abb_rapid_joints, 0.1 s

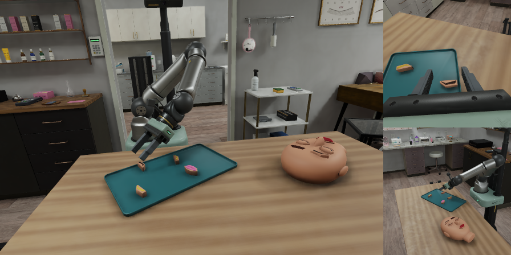R joints -88 47 -79 124 -12 33 -91, 484 28 64, 38 -70 -60, -88 -48 0, 59. Torso joints 394. Camera 1112 142 363, -94 9 -34, 12 99 -5
MoveAbsJ [-87.7,47.0,-79.1,124.1,-11.6,32.8,-90.8], vmax, fine, tool0;
g_MoveTo 59.0;
Set_torso [394.4];

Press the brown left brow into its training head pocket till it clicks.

MoveAbsJ [-87.7,47.1,-79.0,124.1,-11.5,32.7,-90.7], vmax, fine, tool0;
g_MoveTo 53.0;
